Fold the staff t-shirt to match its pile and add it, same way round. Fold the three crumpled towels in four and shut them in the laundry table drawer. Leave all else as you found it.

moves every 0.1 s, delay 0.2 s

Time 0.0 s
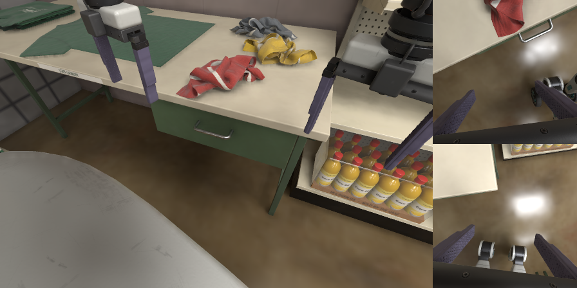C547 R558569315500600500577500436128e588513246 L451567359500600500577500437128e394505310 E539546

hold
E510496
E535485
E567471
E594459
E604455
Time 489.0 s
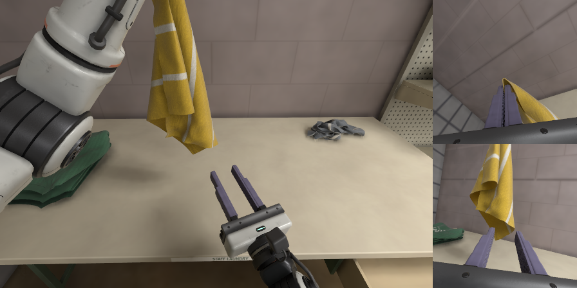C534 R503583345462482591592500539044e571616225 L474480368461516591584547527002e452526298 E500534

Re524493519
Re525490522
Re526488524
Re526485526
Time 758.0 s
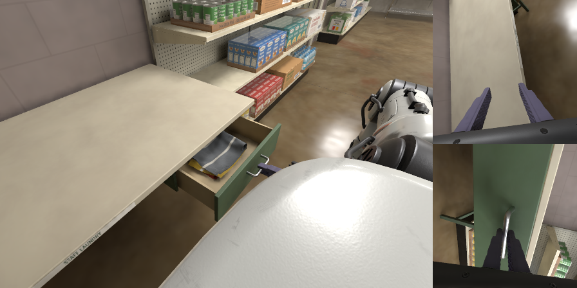C542 R539648384438532571477405522011e585552334 L396579246477573565563562453060e406547130 E448542

R475498522
R475498522
R475498522
R475498521
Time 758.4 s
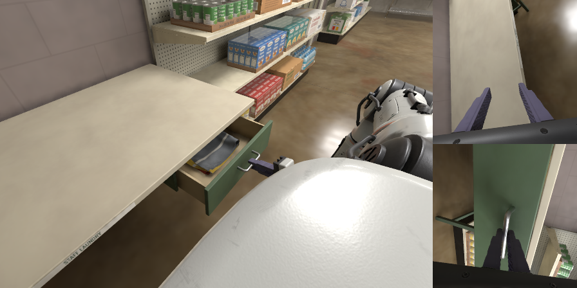C542 R531648390438532571477405522011e584553335 L396579246477573565563562453060e406547130 E448542

R476498521
R476498522
R477498521
R480498518
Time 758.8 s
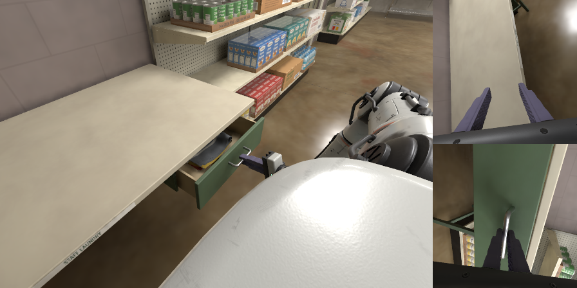C542 R523648396437532571477405522011e582555336 L396579246477573565563562453060e406547130 E448542

R484498516
R485498515
R485498515
R485498515
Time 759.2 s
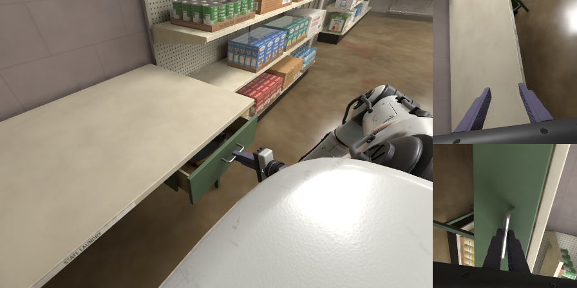C542 R517648400437532571477405522011e580557336 L396579246477573565563562453060e406547130 E448542

R487498514
R490498511
hold
hold
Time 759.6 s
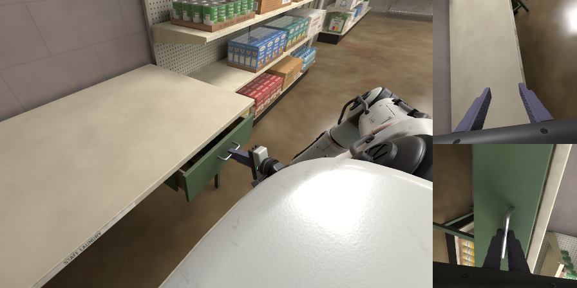C542 R514648403437532571477405522011e579558337 L396579246477573565563562453060e406547130 E448542

R494498508
R493498510
R491498511
R490498512
R490498512
